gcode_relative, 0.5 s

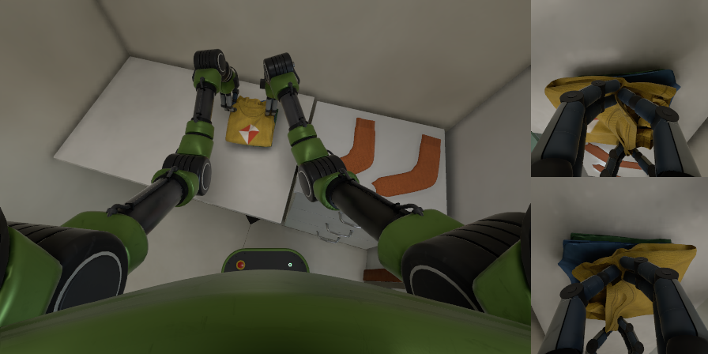R 689 -18 868, -12 9 -99, -99 -1 12, 0, tips 0 -8 143, 12 9 145, -12 10 146. L 709 127 866, -12 -5 -99, 93 -35 -10, 0, tips 0 6 142, 12 -8 144, -12 -8 145. Base. Camera 95 0 1572, 40 0 -92, 0 -100 0

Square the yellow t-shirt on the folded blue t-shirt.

T1 G91 G1 X-2.0 Y0.6 Z-12.4 A-0.8 B3.8 C0.0 S0.0
T2 G91 G1 X-2.1 Y0.0 Z-12.4 A1.9 B2.8 C0.5 S0.0
